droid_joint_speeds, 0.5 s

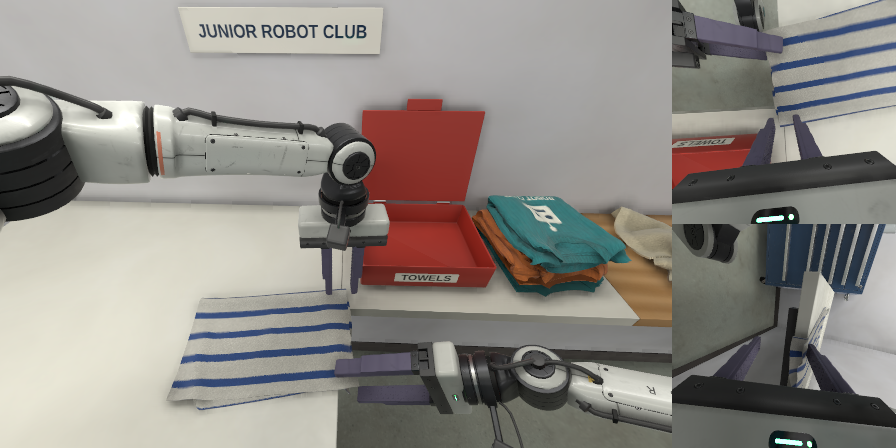R joints 50 60 -92 115 -42 17 -2, 351 -31 748, 13 91 -40, 6 40 91, 86. L joints 102 5 -109 76 106 -76 -110, 487 -10 823, 0 0 -100, -5 100 0, 34. Torso joints 270. Base. Head 0 40. Camera 155 0 1249, 76 0 -64, 0 -100 0

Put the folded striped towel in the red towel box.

[0.00, 0.00, 0.00, 0.00, 0.00, 0.00, 0.00, 0.33, -0.08, -0.05, -0.07, -0.08, -0.03, 0.08, -0.02, 0.70, 0.000, 0.000, 0.000, 0.000, 0.00, 0.00]
